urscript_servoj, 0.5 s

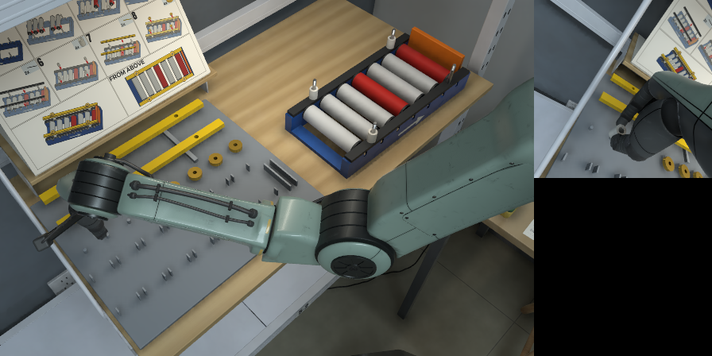R joints -75 29 74 -26 -76 46, 329 630 78, 0 0 -100, 87 49 0, 4, tips 19 38 148, 22 70 150, 8 53 80, -14 50 71. Torso joints 790. Base. Camera -195 378 855, 60 -7 -80, -12 -99 -1
servoj([-1.3035, 0.5079, 1.2889, -0.4571, -1.3323, 0.7952])
rq_move(246)
set_thumb([0.019, 0.038, 0.148])
set_index([0.022, 0.070, 0.150])
set_middle([0.008, 0.053, 0.080])
set_ring([-0.014, 0.050, 0.071])
set_torso([0.790])
set_base([0.000, 0.000, 0.0000])

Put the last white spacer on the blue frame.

servoj([-1.1441, 0.2813, 1.6784, -0.3606, -1.4184, 0.5713])
rq_move(255)
set_thumb([0.021, 0.049, 0.146])
set_index([0.023, 0.061, 0.147])
set_middle([0.008, 0.054, 0.076])
set_ring([-0.014, 0.051, 0.068])
set_base([0.000, 0.000, 0.0001])
